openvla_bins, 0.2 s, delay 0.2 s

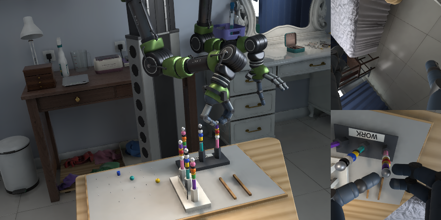R 183 53 1218, 8 93 36, 86 -25 45, 15, tips 0 -17 129, 12 17 131, -12 12 129. L 465 -65 1512, 45 86 -23, -34 40 85, 126, tips 0 75 145, 12 -74 147, -12 -74 147. Base. Camera 670, -9 -93 -37

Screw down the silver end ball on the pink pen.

128 128 128 128 128 128 46 128 128 128 128 128 128 128 128 128 128 128 128 128 128 128 255 128 128 128 128 128 128 128 128 128 128 128 128
